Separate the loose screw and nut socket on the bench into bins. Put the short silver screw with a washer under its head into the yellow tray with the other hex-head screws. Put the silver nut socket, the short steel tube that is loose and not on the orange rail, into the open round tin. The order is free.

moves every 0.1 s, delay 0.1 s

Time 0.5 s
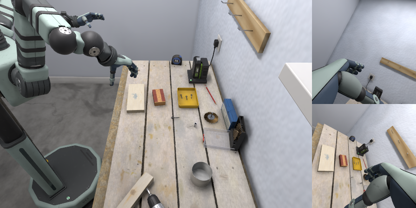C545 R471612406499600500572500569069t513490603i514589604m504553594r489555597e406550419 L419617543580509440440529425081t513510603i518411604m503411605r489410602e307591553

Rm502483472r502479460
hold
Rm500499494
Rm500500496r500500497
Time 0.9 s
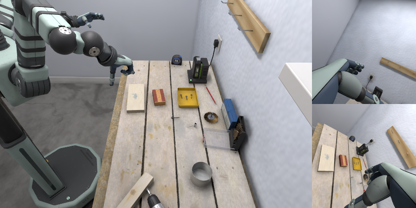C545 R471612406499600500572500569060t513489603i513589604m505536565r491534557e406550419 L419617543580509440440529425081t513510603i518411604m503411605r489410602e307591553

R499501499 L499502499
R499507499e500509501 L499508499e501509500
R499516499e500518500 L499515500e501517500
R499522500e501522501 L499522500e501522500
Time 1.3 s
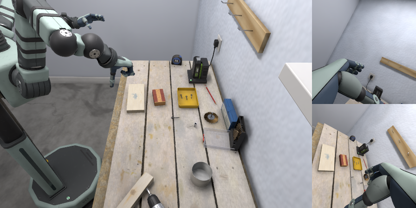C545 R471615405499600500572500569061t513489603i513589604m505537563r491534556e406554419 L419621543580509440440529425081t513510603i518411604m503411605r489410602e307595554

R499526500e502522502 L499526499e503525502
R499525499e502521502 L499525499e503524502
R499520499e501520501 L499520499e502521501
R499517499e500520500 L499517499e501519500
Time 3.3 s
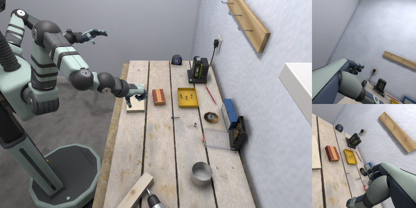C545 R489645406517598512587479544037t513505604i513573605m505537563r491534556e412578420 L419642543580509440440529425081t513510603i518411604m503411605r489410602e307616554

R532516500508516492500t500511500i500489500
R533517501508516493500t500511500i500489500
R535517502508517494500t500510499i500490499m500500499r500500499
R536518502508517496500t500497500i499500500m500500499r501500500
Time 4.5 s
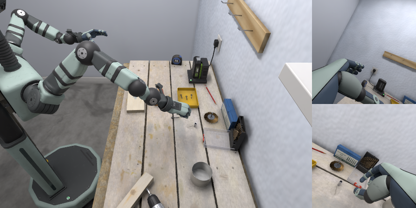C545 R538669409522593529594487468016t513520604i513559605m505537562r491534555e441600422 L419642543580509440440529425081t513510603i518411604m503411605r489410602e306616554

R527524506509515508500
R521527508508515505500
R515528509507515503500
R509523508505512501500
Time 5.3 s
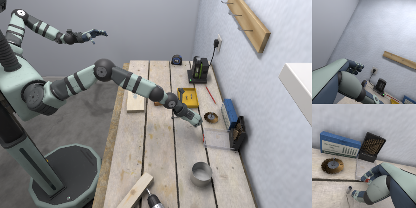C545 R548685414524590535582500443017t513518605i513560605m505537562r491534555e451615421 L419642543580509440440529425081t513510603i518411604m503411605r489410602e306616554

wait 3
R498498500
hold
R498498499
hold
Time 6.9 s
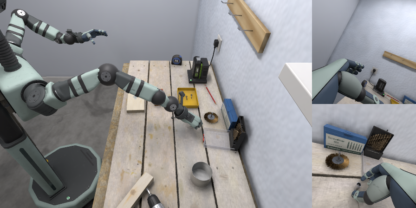C545 R551694417524591535582500443017t513518605i513560605m505537562r491534555e453622422 L419642543580509440440529425081t513510603i518411604m503411605r489410602e306616554

hold
hold
Rt500504500i500497500
Rt500506500i500496500
hold
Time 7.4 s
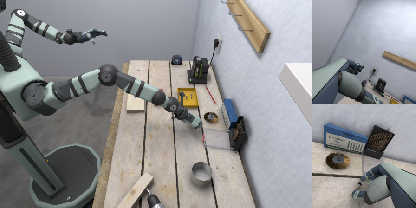C545 R551694417524591535582500443014t513521605i513558605m505537562r491534555e453622422 L419642543580509440440529425081t513510603i518411604m503411605r489410602e306616554

Rt500505500i500496500
Rt500504500i500496500
Rt500504500i500496500
Rt500504500i500495500
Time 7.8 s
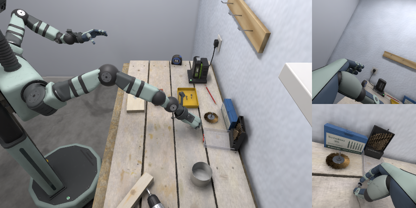C545 R551694417524591535582500443006t513526605i513554605m505537562r491534555e453622422 L419642543580509440440529425081t513510603i518411604m503411605r489410602e306616554

Rt500504500i500495500
Rt500505500i500495500
Rt500502500i500499500
Rt500503499i500497499m500500499r500500499
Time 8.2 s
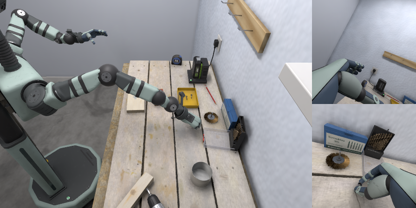C545 R551694417524591535582500443002t513529605i513551606m505537562r491534555e453622422 L419642543580509440440529425081t513510603i518411604m503411605r489410602e306616554

Rm500500498r500500498
R499494500t500505499i501494499
R499485500i501495499m500500498
R499472500498501500500
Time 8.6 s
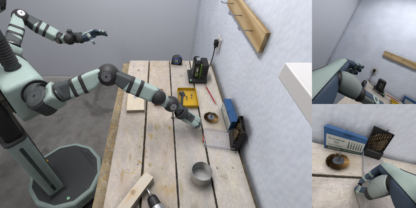C545 R551690417524591535582500443002t513529605i513550606m505537560r491534553e453621422 L419642543580509440440529425081t513510603i518411604m503411605r489410602e306616554

R498462500496501501500
R498460490493501499500
R497467473491502494500
R496478460490504491500
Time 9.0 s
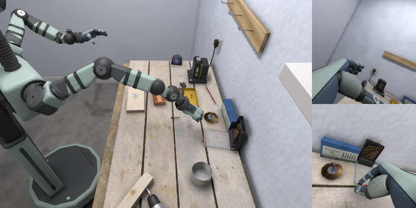C545 R550676412528593525581492441002t513529605i513550606m505537560r491534553e449612424 L419642543580508440440529425081t513510603i518411604m503411605r489410602e306616554

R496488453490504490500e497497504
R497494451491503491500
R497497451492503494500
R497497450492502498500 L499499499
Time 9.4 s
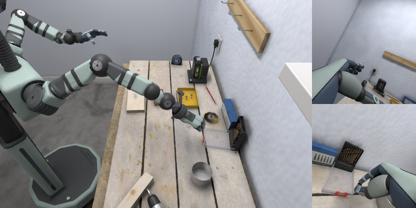C545 R550672390540591511575474439002t513529605i513550606m505537560r491534553e448611422 L419642543580509440440529425081t513510603i518411604m503411605r489410602e306616553

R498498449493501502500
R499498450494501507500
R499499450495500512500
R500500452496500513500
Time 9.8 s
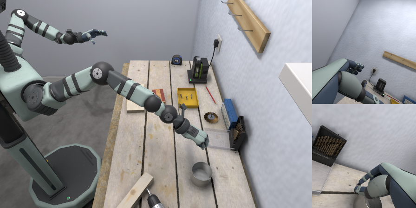C545 R549672367530595502578477441000t513532604i514547605m505537560r491534553e452615409 L419642543580509440440529425081t513510603i518411604m503411605r489410602e306616553

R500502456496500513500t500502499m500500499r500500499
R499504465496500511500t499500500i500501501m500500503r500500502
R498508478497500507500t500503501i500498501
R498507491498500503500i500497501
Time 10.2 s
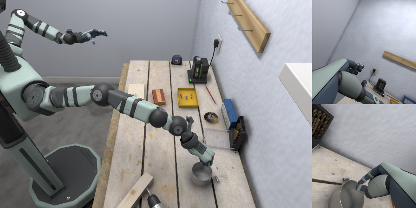C545 R548675352514599497581487442000t513534604i514547606m505536562r491534555e454625393 L419642542580509440440529425081t513510603i518411604m503411605r489410602e306616553

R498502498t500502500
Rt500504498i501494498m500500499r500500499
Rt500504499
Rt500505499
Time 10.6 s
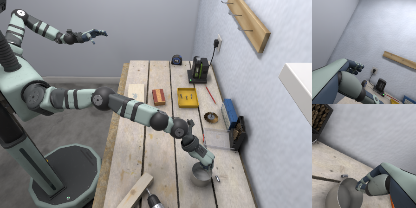C545 R548676351513599496581487443000t512534605i514542605m505537562r491534555e454626392 L419642543580509440440529425081t513510603i518411604m503411605r489410602e306616553

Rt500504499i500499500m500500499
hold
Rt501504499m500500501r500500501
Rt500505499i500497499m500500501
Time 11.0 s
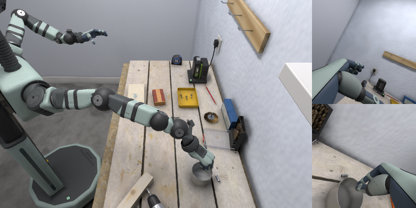C545 R548676351513599496581487443000t512535605i514544606m505537562r491534555e454626392 L419642543580509440440529425081t513510603i518411604m503411605r489410602e306616553

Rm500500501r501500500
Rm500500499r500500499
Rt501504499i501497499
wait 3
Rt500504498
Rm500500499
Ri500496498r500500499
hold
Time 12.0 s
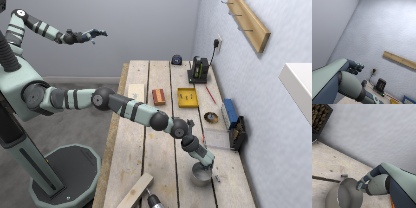C545 R548676351513599496581487443000t512535605i514544606m505537560r491534554e454626392 L419642543580509440440529425081t513510603i518411604m503411605r489410602e306616553

R498502500m500500499e500505500 L498503500e502504500
R498509500i501496499e500512500 L498510500e502511500
R498517500e500520500 L499517500e501519500
R498520500e500523500 L499520500e501522500
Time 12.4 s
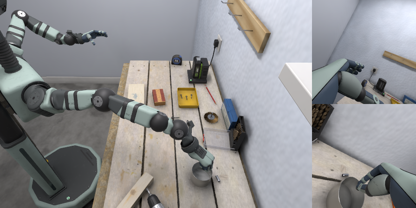C545 R548679351513599496581487443000t512535604i514545606m505537559r491534553e454631392 L419645543580509440440529425081t513510603i518411604m503411605r489410602e306621554

R498517500r500501499e500520500 L498518500e501519500
R498509500e500513500 L498511500e501513501
R498502500 Le501505501
hold
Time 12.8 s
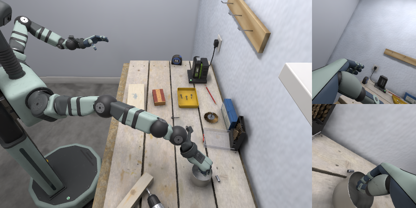C545 R548686351513599496581487443000t512535604i514544606m505537559r491535552e454636392 L419652543580509440440529425081t513510603i518411604m503411605r489410602e306627554

Rt501503499
hold
hold
R500506502
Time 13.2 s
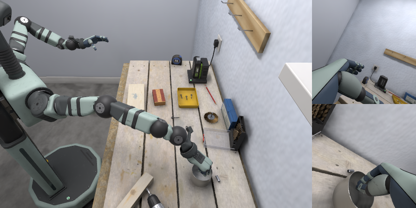C545 R548686351513599496581487443000t512535604i514544606m505537559r491535552e454636392 L419652543580509440440529425081t513510603i518411604m503411605r489410602e306626554

R501512504
R501513508
R500510513
R499505517
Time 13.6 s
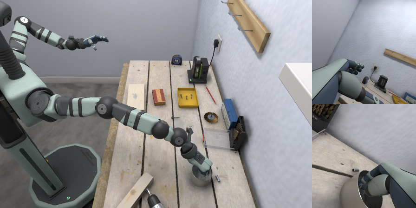C545 R549692356513599496581487443000t512535604i514544606m505537559r491535552e455639395 L419652543580509440440529425081t513510603i518411604m503411605r489410602e306626554

R499500521
R499498522
R500499522
R500499522
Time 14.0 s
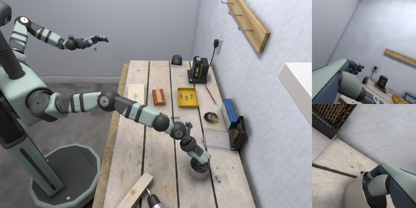C545 R550692364513599496581487443000t512535604i514544606m505537559r491535552e455636402 L419652543580509440440529425081t513510603i518411604m503411605r489410602e306627554

R499499522
R499499522t500504499
R499498522i500495499
R499498521
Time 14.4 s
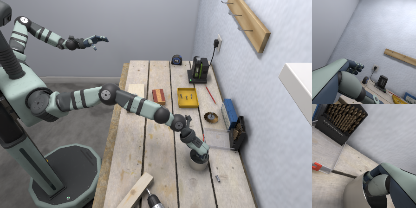C545 R550692374513599496581487442000t512535605i514544606m505537559r491535552e455634409 L419652543580509440440529425081t513510603i518411604m503411605r489410602e306626554

R499498519t501505499
R497494509
R496487500
R496478496t501504499
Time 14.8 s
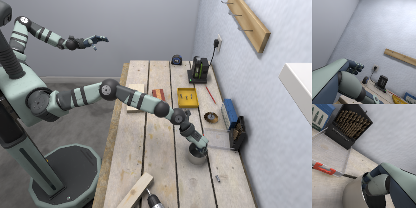C545 R550689378514599496581486442000t512535605i514544606m505537559r491535552e454632413 L419652543580509440440529425081t513510603i518411604m503411605r489410602e306626554

R497473496i501496499r500499501
R498474498m500500501
R498479499
R498488499r500500501
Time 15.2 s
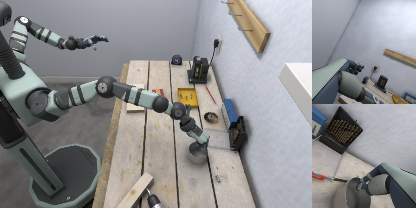C545 R550679377513599496581487443000t512535605i514544606m505537560r491534553e453627411 L419652543580509440440529425081t513510603i518411604m503411605r489410602e306626554

R498496499m500500501
hold
hold
hold
Rt500503499i500497499
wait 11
Rt501503498i501499499
hold
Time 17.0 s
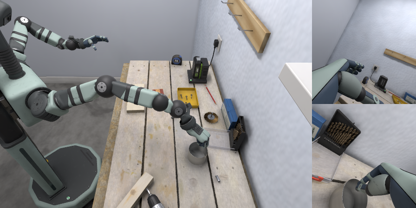C545 R550678377513599496581487442000t512534605i514543605m505537561r491534554e452627411 L419652543580509440440529425081t513510603i518411604m503411605r489410602e306626554

hold
hold
hold
hold
hold
hold
hold
hold
hold
Rt500504499
hold
hold
Rt500504499i500501500
hold
hold
Rt500503499
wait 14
R499498497502502498500i500502500
R499497493504504496500t500496500i499508502r500500501
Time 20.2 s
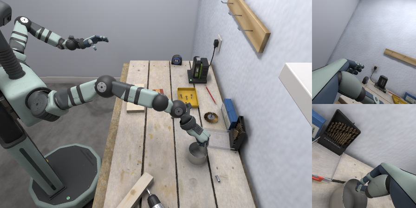C545 R550678377514599496580486442000t512533605i515542605m505537561r491534554e452627410 L419652543580509440440529425081t513510603i518411604m503411605r489410602e306626554

R499496488507505494500t500485500i498519502m500500501
R500495485509507492500t500479499i498527501m500500502r500500502
R500496482510509490500i499520499
R500498482510509489500
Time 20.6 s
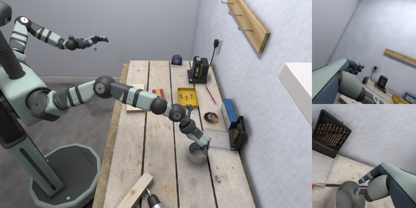C545 R551677371524597505573485433018t512518604i513560608m505536562r491534555e451625406 L419652543580509440440529425081t513510603i518411604m503411605r489410602e306626554

R501499482510509490500t501496500
R501500481510510490500t501499500
R500501481510510489500i499500500
R500503481510509489500t500501501
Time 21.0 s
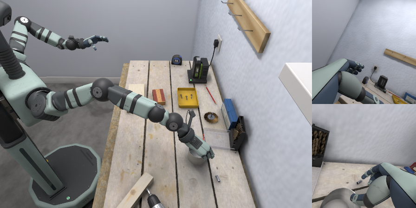C545 R552677364541590515560486421027t512511604i513567606m505537563r491534556e451624401 L419652543580509440440529425081t513510603i518411604m503411605r489410602e306626554

R501505481510509490500
R500509481510509490500t500502501i500499500
R500512481510509489500t500501500
R500514480510509490500
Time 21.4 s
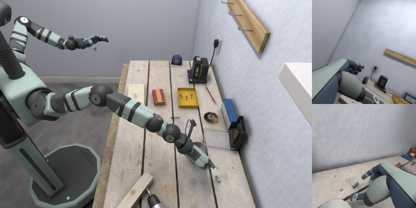C545 R553680355557580521546491412026t513513605i512566606m505537563r491534556e451627394 L419652543580509440440529425081t513510603i518411604m503411605r489410602e306626554

R501517481510508491500e504518488
R501518483509508491500
R500515487506506493500
R499510491504504495500
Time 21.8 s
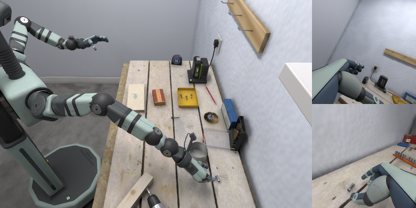C545 R555688348570568524534498406026t513513605i513566606m505537563r491534556e452634389 L419652543580509440440529425081t513510603i518411604m503411605r489410602e306627554

R499504495
hold
hold
hold
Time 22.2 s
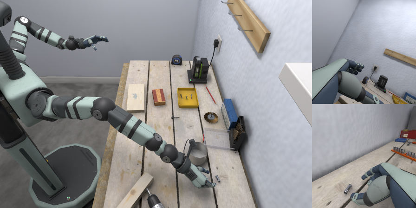C545 R555690346572565524532499405026t513513605i513566606m505537563r491534556e452635388 L419652543580509440440529425081t513510603i518411604m503411605r489410602e306627554

R505504504
R512509506
R513510505
R511509505
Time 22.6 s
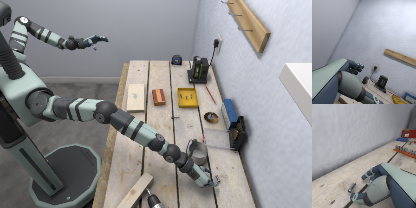C545 R560694348572565524532499405026t513513605i513566606m505537563r491534556e454643388 L419652543580509440440529425081t513510603i518411604m503411605r489410602e306627554

R509508504
R507506503
R503503501
hold
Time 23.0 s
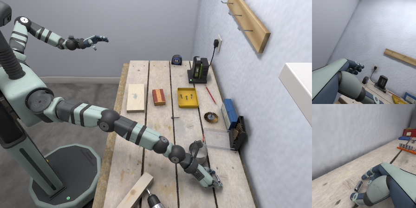C545 R564697349572565524532499405026t513513605i513566606m505537563r491534556e455653387 L419652543580509440440529425081t513510603i518411604m503411605r489410602e306627554

hold
hold
hold
hold
R497498501
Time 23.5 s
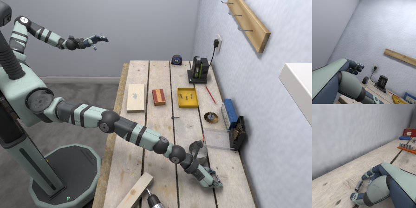C545 R564697349572565524532499405026t513513605i513566606m505537563r491534556e455653387 L419652543580509440440529425081t513510603i518411604m503411605r489410602e306627554

hold
hold
R498499500500501500500
hold
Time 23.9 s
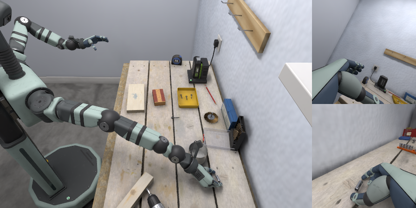C545 R563697349572565523531499405026t513513605i513566606m505537563r491534556e455652387 L419652543580509440440529425081t513510603i518411604m503411605r489410602e306627554

hold
R499500500
R500501499t500502500i500497500
Rt500505500i500494500
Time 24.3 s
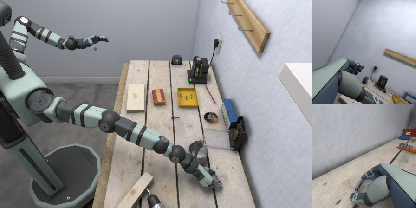C545 R564698349572565523531499405025t513513605i513566606m505537563r491534556e455655387 L419652543580509440440529425081t513510603i518411604m503411605r489410602e306627554

hold
Rt499505500i500494500
Rt499505500i500494500
Ri500493500
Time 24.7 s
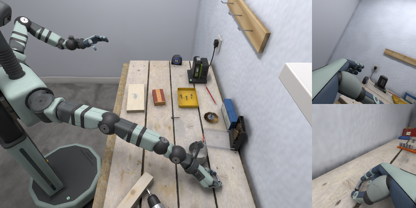C545 R564698349572565523531499405016t514518605i513557606m505537563r491534556e455655387 L419652543580509440440529425081t513510603i518411604m503411605r489410602e306627554

Rt499505500i500493500
Rt499505500i500493500
Rt499502499i500497499
Rt500506499i501493498m500500499r500500499
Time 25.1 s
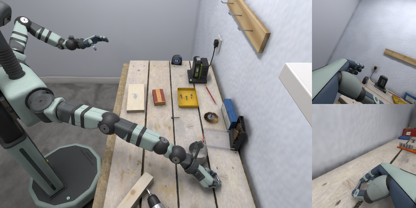C545 R564698349572565523531499405012t513520605i513554606m505537563r491534556e455655387 L419652543580509440440529425081t513510603i518411604m503411605r489410602e306627554

Rt500508498i502491497m500500497r500500497
Rt500506499i501495499
R498497500t499505499i500496499m500500497
R497490500m500500497r500500498
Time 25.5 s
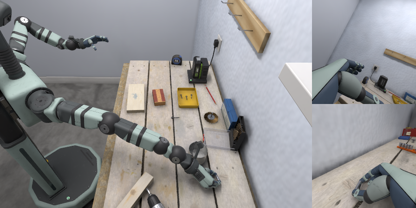C545 R564698349572565523531499405011t513521605i513553606m505537559r491534553e455655387 L419652543580509440440529425081t513510603i518411604m503411605r489410602e306627554

R496482500
R494475500499498501500
R492471500497497503500
R491467502493495506500
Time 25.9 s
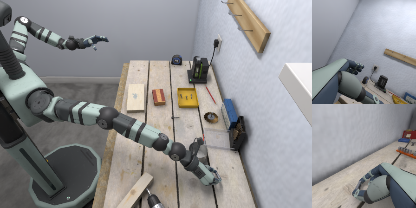C545 R562688349570567524534498406011t513521605i513553606m505537558r491534552e454644387 L419652543580509440440529425081t513510603i518411604m503411605r489410602e306627554

R490466504490493509500
R490472509490491510500
R490481513490491510500t502505499r500501499
R491488515489492511500
